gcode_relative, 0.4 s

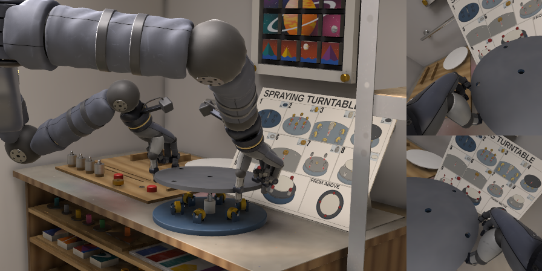R 595 -95 84, -7 19 -98, 94 33 0, 48, tips 10 5 124, 12 91 125, 6 44 68, -10 41 61, -21 40 55. L 490 120 85, 7 -11 -99, -85 -52 0, 34, tips 12 -14 124, 13 -82 125, 6 -43 72, -10 -40 65, -21 -39 59. Base. Camera -93 -1274 461, 43 88 -18, 90 -44 1

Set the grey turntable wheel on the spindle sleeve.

T1 G91 G1 X-0.4 Y1.0 Z0.0 A0.0 B0.0 C0.0 S45.0
T1 M100 (thumb) -0.5 -11.0 0.8
T1 M100 (index) -1.4 10.5 0.2
T1 M100 (middle) 0.0 0.1 -2.4
T1 M100 (ring) 0.1 1.0 -1.3
T1 M100 (little) -0.5 0.3 -1.0
T2 G91 G1 X-0.2 Y1.2 Z0.0 A0.0 B0.0 C0.0 S33.3
